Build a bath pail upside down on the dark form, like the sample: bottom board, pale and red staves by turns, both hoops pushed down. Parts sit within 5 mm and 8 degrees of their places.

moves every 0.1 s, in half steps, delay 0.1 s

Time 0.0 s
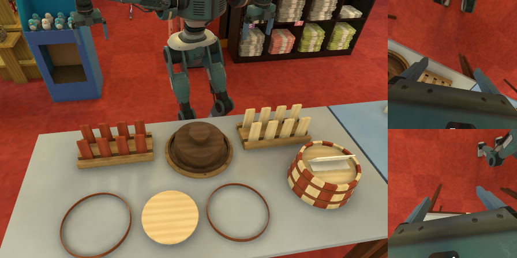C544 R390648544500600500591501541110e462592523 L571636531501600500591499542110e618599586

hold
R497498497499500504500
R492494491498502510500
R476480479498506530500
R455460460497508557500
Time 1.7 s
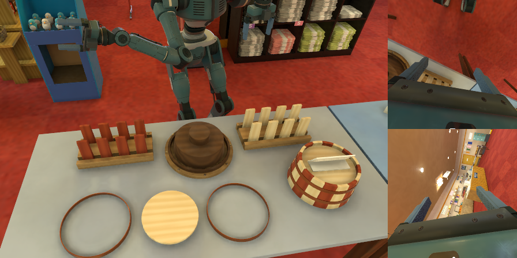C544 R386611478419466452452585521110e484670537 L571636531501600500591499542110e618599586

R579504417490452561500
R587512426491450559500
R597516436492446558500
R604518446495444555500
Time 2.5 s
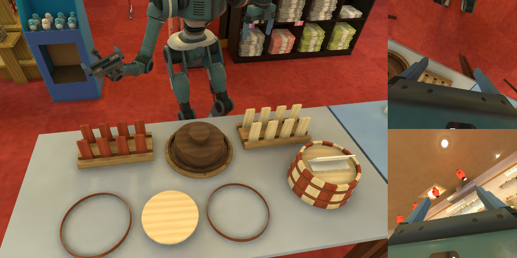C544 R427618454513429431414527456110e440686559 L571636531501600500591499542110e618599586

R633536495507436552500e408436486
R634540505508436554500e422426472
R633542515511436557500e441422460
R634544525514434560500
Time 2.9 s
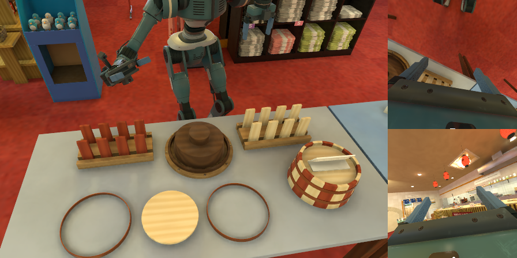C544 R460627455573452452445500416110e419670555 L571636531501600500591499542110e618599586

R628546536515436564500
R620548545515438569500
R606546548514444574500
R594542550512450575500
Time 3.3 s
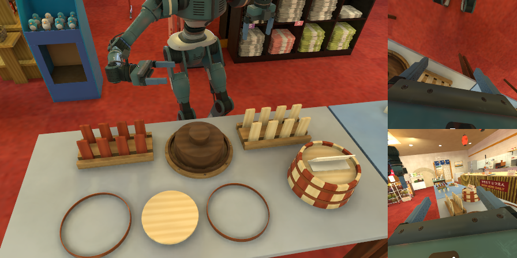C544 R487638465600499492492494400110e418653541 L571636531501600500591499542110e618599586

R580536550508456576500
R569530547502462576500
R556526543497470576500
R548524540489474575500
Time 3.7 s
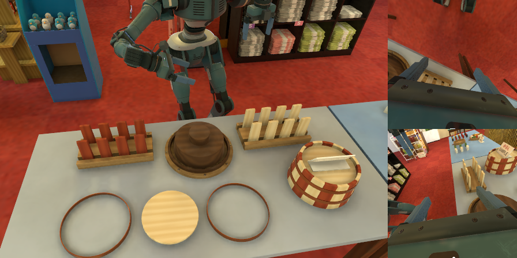C544 R502644474586547518520501402110e425643532 L571636531501600500591499542110e618599586

R539522534484478572500
R529522530480482571500
R517520526475484566500
R504520521473486563500e536452482
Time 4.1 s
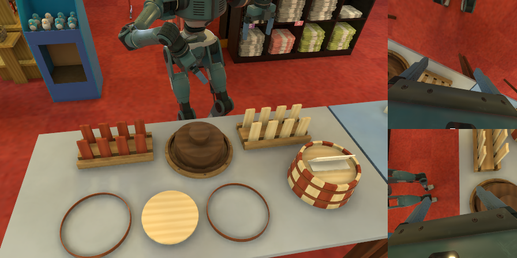C544 R510649482540590518535503406110e440631522 L571636531501600500591499542110e618599586

R491520514473488558500e520444489
R482518510476490549500e506446494
R480514505481494535500e501458499 Le501500501
R486508503490498518500e500474500
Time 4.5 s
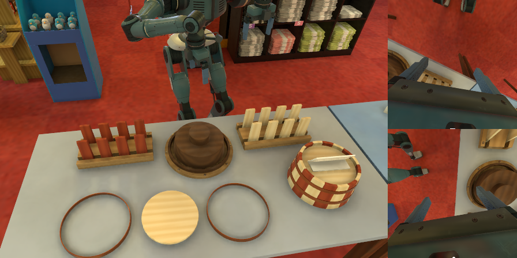C544 R507653484503600502541500409110e442620520 L571636531501600500591499542110e618599586

R493504501496500507500e496488501
hold
hold
hold
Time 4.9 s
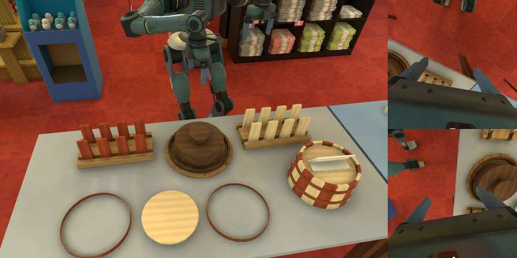C544 R506654484500600499541499409110e442619521 L571636531501600500591499542110e618598586

hold
B502499499
B507496497
R500500497 B515491494
B522486492
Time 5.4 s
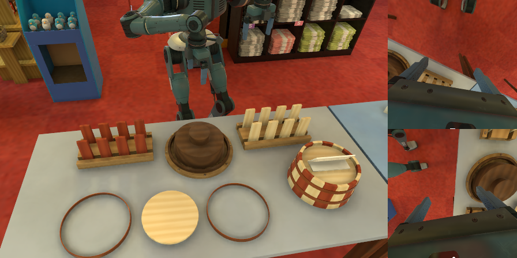C544 R505653482500600499540499408110e441619518 L571636529501600500591500541110e618598582

B529482489
B536478486
B541474484
B546471482
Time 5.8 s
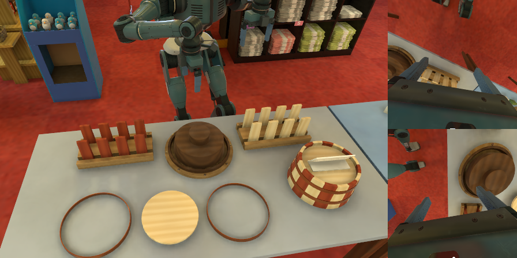C544 R497653467500600499537499407110e434619503 L565636511501600500593499538110e613598560

B551468480
B554466478
B556464477
B558463477
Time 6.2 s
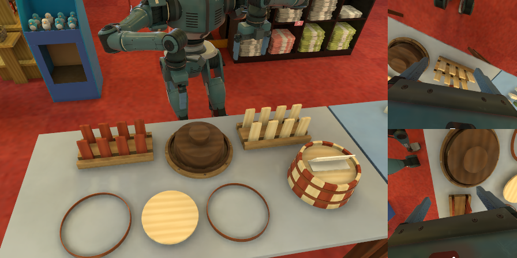C544 R483653441500600500531500405110e421619481 L553636481501600500595499532110e604598527

B559462477
B559462477
B558463477
B556465478
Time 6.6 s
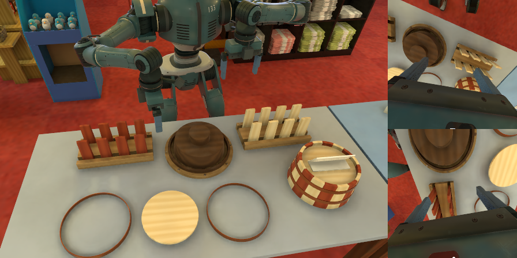C544 R465654413500600500524500403110e406619458 L537636448501600500597499525110e592598490

B553467479
B550468480
B546471482
B541474484
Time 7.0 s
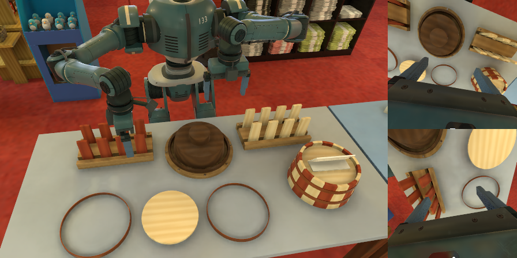C544 R447654390500600500518500402110e392619439 L522636420501600500598499519110e579598460

B535478486
B528483489
B522487491
B515491494
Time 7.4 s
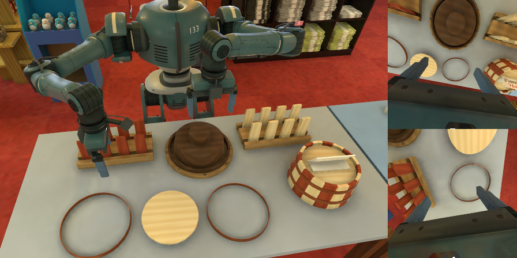C544 R436654377500600500514500401110e385619430 L512636405501600500599499515110e572598445

B507495497
hold
hold
hold
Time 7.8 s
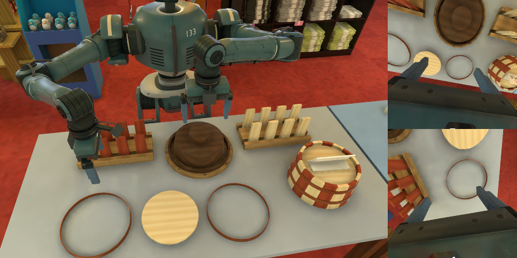C544 R433653374500600500513500401110e382619427 L509636400501600500599499514110e570598440

hold
hold
hold
R503500497500500500460 L500500497500494500460
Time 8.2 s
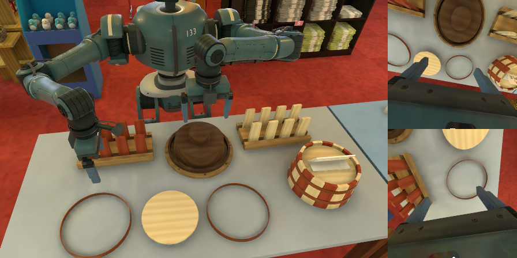C544 R433654374500600500513500401110e382619427 L509636400501600500599499514110e570598440

R510500490500498497460 L500500489501484501460
R523500478500498494460 L499500470504464501460
R537506464501496493463 L498504455507442501500
R548528452503494492500 L496524442508424503500
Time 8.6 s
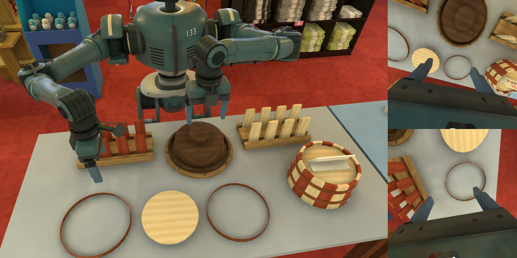C544 R436653370503600500514499401087e387619424 L509636396500600502594500533082e566598438

R554556447503494489500 L495550432508414506500
R558598445502494487500 L495596426507408507500
R558630445500494489500 L496634425504408507500
R551644450502494490500 L496662425503408509500
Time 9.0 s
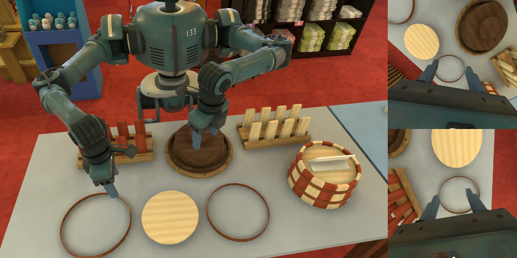C544 R448669359511599503519500402063e401627418 L508651381493600506555499584064e560608434

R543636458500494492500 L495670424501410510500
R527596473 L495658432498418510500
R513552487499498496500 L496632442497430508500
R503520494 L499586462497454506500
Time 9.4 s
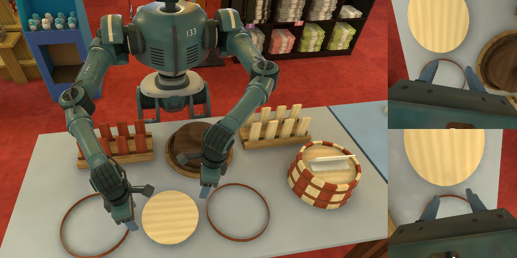C544 R456693351516599504522500403063e413635416 L507686366485599500494499600064e551626431

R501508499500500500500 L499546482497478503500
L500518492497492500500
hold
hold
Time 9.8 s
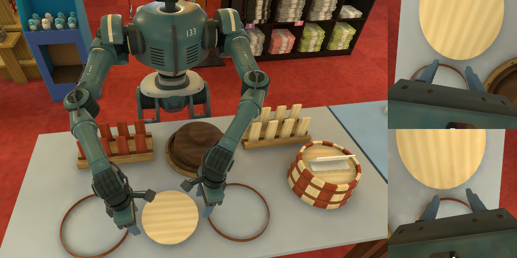C544 R457695351517598504523500403063e414636416 L507695362483599496477500597064e549629431

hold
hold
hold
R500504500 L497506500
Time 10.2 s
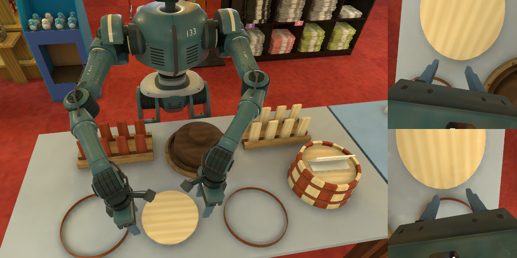C544 R457695351517598504523500403063e414636416 L507695362483599496478501597064e549629431

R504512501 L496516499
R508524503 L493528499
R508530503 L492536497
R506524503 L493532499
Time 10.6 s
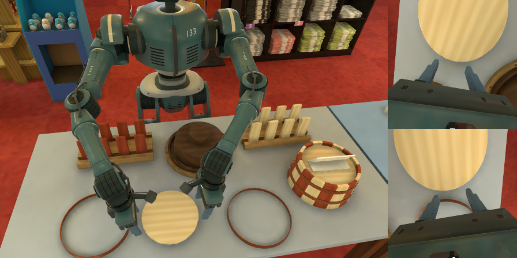C544 R458698351517598504523500403063e415638416 L506699362483598496478500598064e546632431

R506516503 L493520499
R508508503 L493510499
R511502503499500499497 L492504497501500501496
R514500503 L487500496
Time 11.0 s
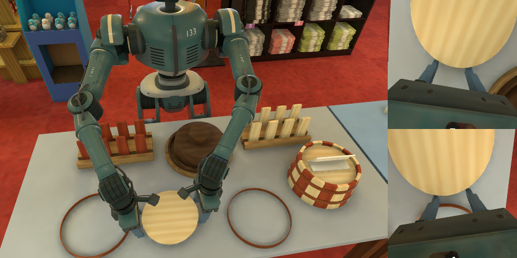C544 R459701352517598504523500403063e416639416 L504703361483598496478500598064e543634431

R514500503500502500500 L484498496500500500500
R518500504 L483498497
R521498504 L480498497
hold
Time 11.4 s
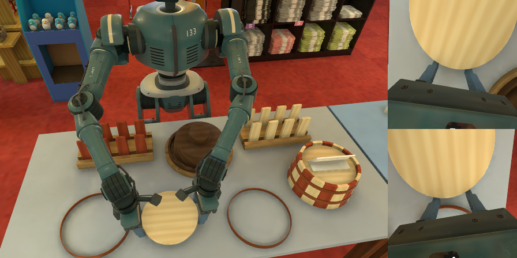C544 R460702352516599503521500402061e416639416 L504703361485599497478500598062e540634431

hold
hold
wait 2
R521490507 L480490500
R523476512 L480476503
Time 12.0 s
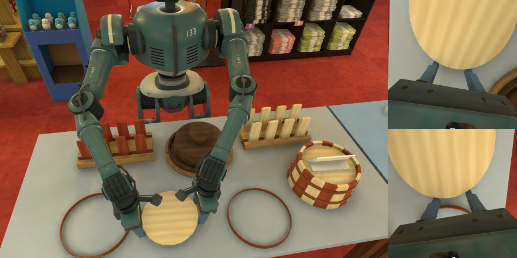C544 R460701352515599503521500402061e416638416 L504703361485599497478500598061e540634431

R528448523 L486446517
R535422541 L491420534499500504500
R542404565 L500404554
R547402582 L505402571e599438521
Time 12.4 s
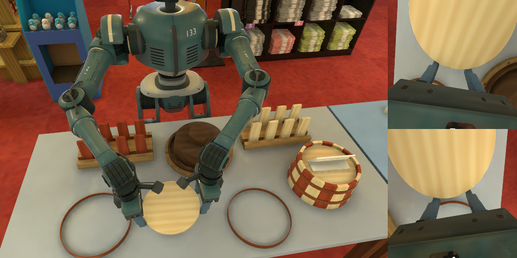C544 R462687359515599502520499402061e407633417 L506689368486599497478500598061e555625431

R552414595503500494500 L511412585499502507500e597442531
R553432602 L512430592500502506500
R553456605 L512454595500502506500
R551480607501500493500 L513478596500502506500
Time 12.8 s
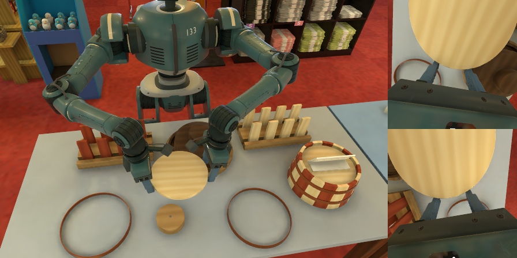C544 R469673378514599502519499402061e398629419 L513674387486599497479500598061e576615439

R551492607 L515492595500504506500
R551496607503500494500 L515496595
R550498605 L515496595500502506500
R551498604503500494500 L515496592500502506500
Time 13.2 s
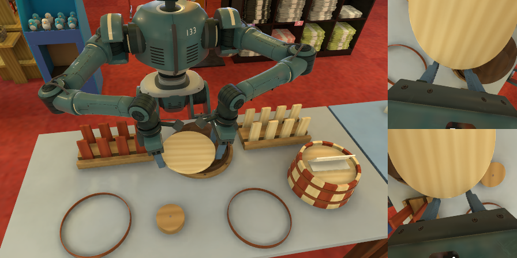C544 R475672397514599502518499402061e396630420 L519674405486599497481500598061e587615447

R550498605 L516498593500504506500
R550500605503500492500 L516500593e548498557
R547510597 L513510585e542502554
R542520582501500493500 L508518574500502506500e531508546
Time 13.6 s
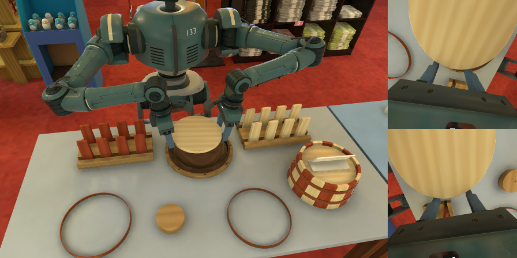C544 R482674419515599502516499401061e399633419 L527675427485599497483500598061e601615462

R533520560 L501520550
R527514536 L493514527
R522506517 L487506510
hold
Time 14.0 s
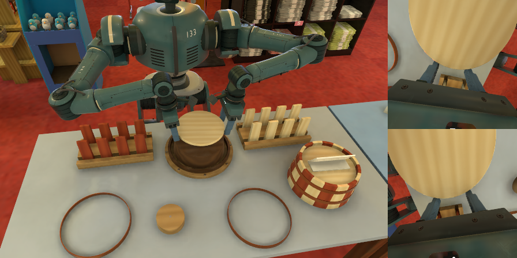C544 R485677427514599502516499401061e402636418 L529678434486599498483500599061e605616467

hold
R515498507 L483500500
R515502507501498493500 L483502500
R513510507 L483510500
R513518507 L482516498
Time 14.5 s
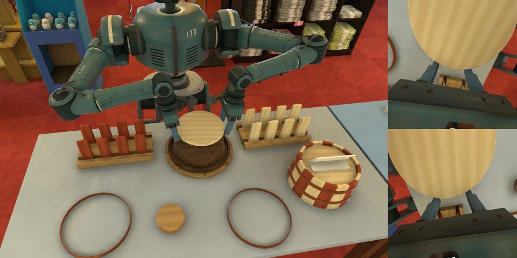C544 R485678427515599502516500401061e402636418 L529679435485599498483500599061e605616467

R513518507 L483518500
R514514506 L484516498
R516510504 L484510498
R516506504 L486506497
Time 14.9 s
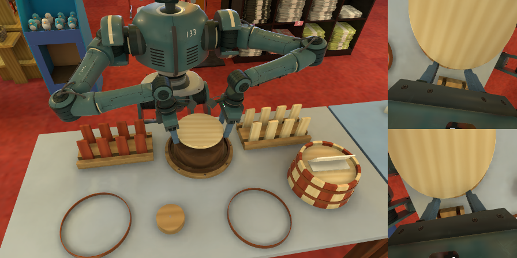C544 R484682428515599502516500401061e401638419 L529683435485599498483499599061e604619467

R516502504
R516502504 L486500497
hold
R516500504501498496500
hold
